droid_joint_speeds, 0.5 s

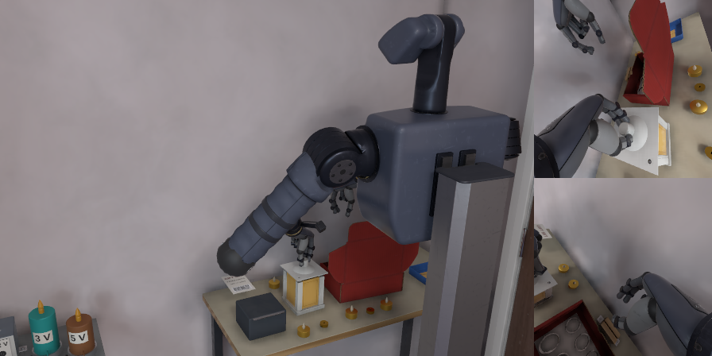R joints 72 38 -96 101 41 -52 56, 555 -85 1040, 0 0 -100, 91 42 0, 29, tips 15 25 125, 24 69 126, 6 69 125, -10 40 66, -21 39 60. L joints 19 37 -48 106 40 -54 -2, 449 103 941, 0 0 -100, -66 75 0, 19, tips 15 -29 124, 23 -63 125, 6 -64 125, -10 -43 56, -22 -42 51. Torso joints 900. Camera -878 737 1721, 88 -34 -33, -36 -93 0

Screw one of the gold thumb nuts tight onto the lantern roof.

[0.00, 0.00, 0.00, 0.00, 0.00, 0.00, 0.00, 0.69, 0.000, 0.000, 0.000, 0.000, 0.000, 0.000, 0.000, 0.000, 0.000, 0.000, 0.000, 0.000, 0.000, 0.000, 0.000, 0.00, -0.01, -0.01, -0.03, 0.00, 0.02, -0.01, 0.95, 0.000, 0.000, 0.000, 0.000, 0.000, 0.000, 0.000, 0.000, 0.000, 0.000, 0.000, 0.000, 0.000, 0.000, 0.000, 0.000]
